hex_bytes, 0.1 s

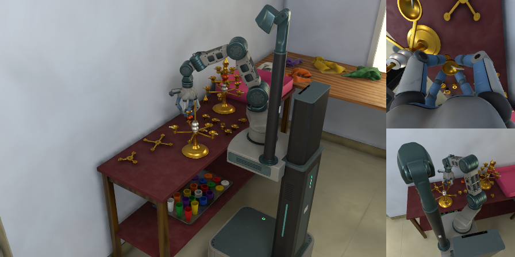R -34 1085 2010, -1 100 0, 30 0 95, 36, tips 0 -28 156, 27 0 157, 0 27 157, -27 0 157. Base. Camera 1273, 0 51 86, 100 0 0

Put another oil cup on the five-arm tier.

7ED7F880180280182EDE6800800800800800800800800800800800800800800800
